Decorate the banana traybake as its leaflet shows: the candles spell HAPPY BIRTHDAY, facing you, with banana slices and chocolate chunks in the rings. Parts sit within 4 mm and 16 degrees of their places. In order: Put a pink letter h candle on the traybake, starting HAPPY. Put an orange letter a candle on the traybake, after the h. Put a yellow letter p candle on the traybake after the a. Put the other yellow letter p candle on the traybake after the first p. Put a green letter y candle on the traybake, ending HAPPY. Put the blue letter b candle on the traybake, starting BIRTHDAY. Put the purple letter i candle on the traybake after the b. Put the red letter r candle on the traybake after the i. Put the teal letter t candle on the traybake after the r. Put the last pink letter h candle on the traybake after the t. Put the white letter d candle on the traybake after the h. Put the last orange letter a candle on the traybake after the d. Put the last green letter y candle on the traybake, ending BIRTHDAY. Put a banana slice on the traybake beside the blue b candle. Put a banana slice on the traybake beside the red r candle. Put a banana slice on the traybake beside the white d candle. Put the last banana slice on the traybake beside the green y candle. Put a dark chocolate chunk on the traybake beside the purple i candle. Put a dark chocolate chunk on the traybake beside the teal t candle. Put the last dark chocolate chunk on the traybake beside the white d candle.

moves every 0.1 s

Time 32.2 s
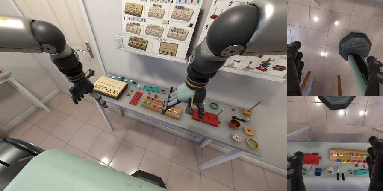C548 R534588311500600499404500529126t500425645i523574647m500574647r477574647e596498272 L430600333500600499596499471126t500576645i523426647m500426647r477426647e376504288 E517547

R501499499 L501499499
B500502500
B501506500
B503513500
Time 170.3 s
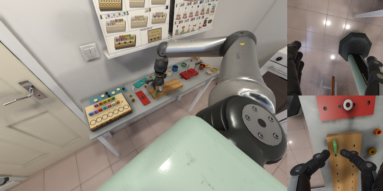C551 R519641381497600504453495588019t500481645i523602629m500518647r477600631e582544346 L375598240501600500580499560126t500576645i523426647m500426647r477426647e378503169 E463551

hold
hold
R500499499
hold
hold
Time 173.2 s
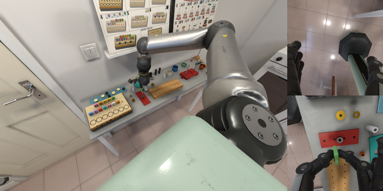C551 R491632372498600504451495587001t500491644i523586642m500509646r477586642e564539353 L375599240501600500580499560126t500576645i523426647m500426647r477426647e379503169 E463551

R441498479e443493511
R441498478500499500500t500525485i500497502e442496507
R442502479500498500500e441500503
R445505481e446503500
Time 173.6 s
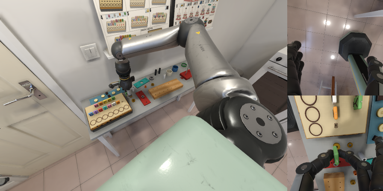C551 R465633363498600505449495586001t500491644i523583644m500509646r477586642e539537357 L375599240501600500580499560126t500576645i523426647m500426647r477426647e379503169 E463551

R460511485i500499500m500461472e458506498
R483516493i500501499
R498514499
R502507500i500498500
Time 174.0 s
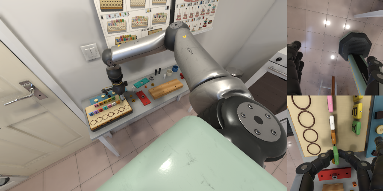C551 R458639360498600504449495586001t500491644i523583643m500509646r477586642e528540356 L375599239501600500580499560126t500576645i523426647m500426647r477426647e379503169 E463551

hold
R501499500500500501500i500497501
R501499500i500497501
hold
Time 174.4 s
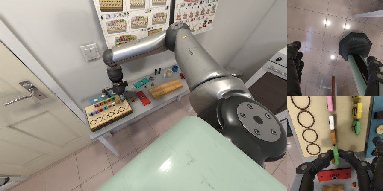C551 R458639360497600504449495586001t500491644i523579644m500509646r477586642e528540357 L375599240501600500580499560126t500576645i523426647m500426647r477426647e379503169 E463551

R502501499
R503503498501500500500
R502504500
R499503502
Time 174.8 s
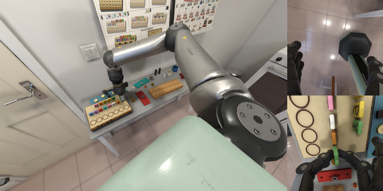C551 R458641361497600505449494586001t500491644i523578645m500509646r477586642e528541357 L375599240501600500580499560126t500576645i523426647m500426647r477426647e379503169 E463551

R499501502
R501500500
R503500497
R504501495
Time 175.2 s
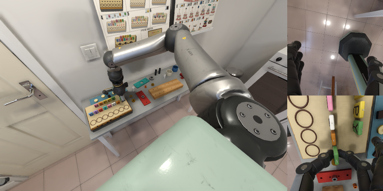C551 R458641360497600505449494586001t500491644i523578645m500509646r477586642e528541357 L375599239501600500580499560126t500576645i523426647m500426647r477426647e379503169 E463551

R502501498
R499501502
R498501503
R500501501
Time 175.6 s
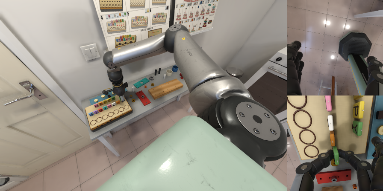C551 R458642361497600505449494586001t500491644i523578645m500509646r477586642e528542357 L375599239501600500580499560126t500576645i523426647m500426647r477426647e379503169 E463551

R502500499
R502500499
hold
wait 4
R502499499
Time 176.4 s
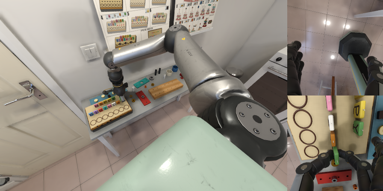C551 R458642361497600505449494586001t500491644i523578645m500509646r477587642e528542357 L375599239501600500580499560126t500576645i523426647m500426647r477426647e379503169 E463551

hold
hold
hold
R502503499
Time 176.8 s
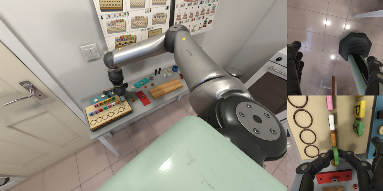C551 R458642361497600505449494586001t500491644i523578645m500509646r477587642e528542357 L375599239501600500580499560126t500576645i523426647m500426647r477426647e379503169 E463551

R502507499t500519490m500468481r500502499
R502508499t500507497m500488495r500501500
R501507499t500499500m500500501
R501505499m500501500
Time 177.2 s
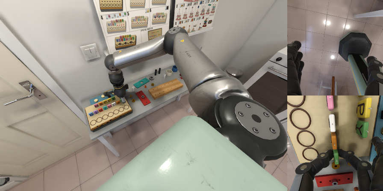C551 R458646360497600505449494586004t500489645i523578645m500511648r477587642e528544357 L375599239501600500580499560126t500576645i523426647m500426647r477426647e379503169 E463551

R501502499
Rt500500499m500500499
Rt500497499i500503499m500502499r500503498
Rt500492500i500510495m500506499r500507495
Rt500491500i500514493m500506499r500509493
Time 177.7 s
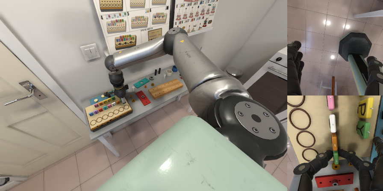C551 R458646360497600505449494586010t500486644i523581643m500514647r477587641e527544357 L375599239501600500580499560126t500576645i523426647m500426647r477426647e379503169 E463551

Rt500494501i500514492m500504500r500513490
Rt500498500i500513491r500512491
Rt500496500i500511492m500504500r500508493
R501495500t500493500i500508494m500507500r500504496
